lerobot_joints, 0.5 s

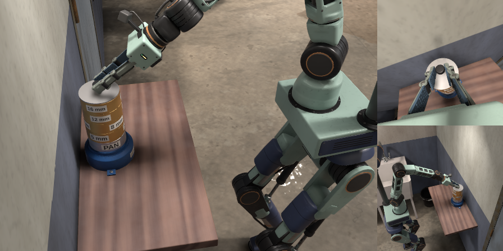R joints 41 11 45 118 -75 16 -102, 625 -47 1112, 74 -15 -65, -19 -98 0, 28. Torso joints 348. Camera 628 863 1748, -18 -72 -67, -97 25 0
{"j1.pos": 41.5, "j2.pos": 11.1, "j3.pos": 44.6, "j4.pos": 118.2, "j5.pos": -75.2, "j6.pos": 15.9, "j7.pos": -102.2, "grip.pos": 20, "t1.pos": 348.5}

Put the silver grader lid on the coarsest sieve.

{"j1.pos": 41.6, "j2.pos": 11.4, "j3.pos": 44.7, "j4.pos": 118.1, "j5.pos": -74.7, "j6.pos": 16.1, "j7.pos": -102.9, "grip.pos": 42, "t1.pos": 348.3}
